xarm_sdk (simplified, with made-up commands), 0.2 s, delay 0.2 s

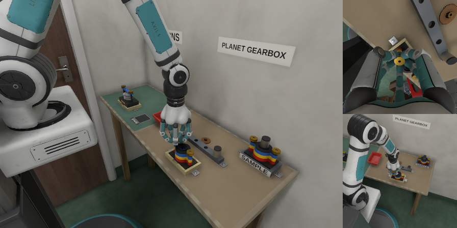R 430 -99 81, 0 0 -100, -4 -100 0, 21, tips 0 -19 145, 17 -6 145, 10 14 145, -11 14 145, -18 -6 145. Base. Camera 106 -549 511, 49 72 -50, 82 -57 -2
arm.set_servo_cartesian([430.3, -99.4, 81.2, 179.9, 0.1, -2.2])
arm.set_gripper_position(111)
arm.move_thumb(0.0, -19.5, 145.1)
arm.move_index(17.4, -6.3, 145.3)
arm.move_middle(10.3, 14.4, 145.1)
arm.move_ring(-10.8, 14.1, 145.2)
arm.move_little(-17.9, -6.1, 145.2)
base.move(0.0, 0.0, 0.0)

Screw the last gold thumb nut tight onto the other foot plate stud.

arm.set_servo_cartesian([430.9, -99.0, 81.4, 179.8, 0.3, -51.0])
arm.set_gripper_position(33)
arm.move_thumb(0.0, -12.5, 142.1)
arm.move_index(4.6, -1.4, 138.3)
arm.move_middle(3.6, 5.8, 140.1)
arm.move_ring(-3.6, 3.5, 138.4)
arm.move_little(-7.0, -2.9, 139.9)
base.move(-0.2, 0.1, 0.0)
